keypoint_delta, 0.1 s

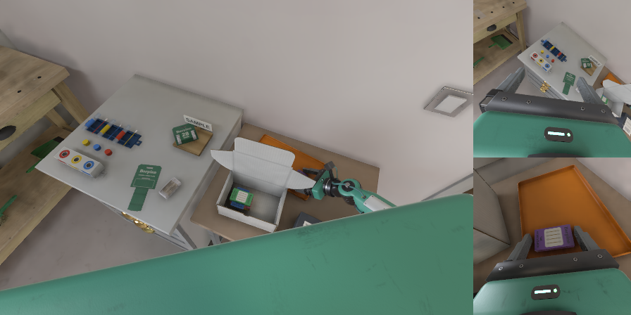R 254 812 418, -62 57 54, 66 1 75, 89. L -541 330 192, -4 64 76, 99 -9 13, 110. Base. Head -11 57. Camera 836, 0 84 54, 100 0 0

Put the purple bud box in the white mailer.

R499504501499500501500500501 L500500499500500501500500501 B500500500 E500500
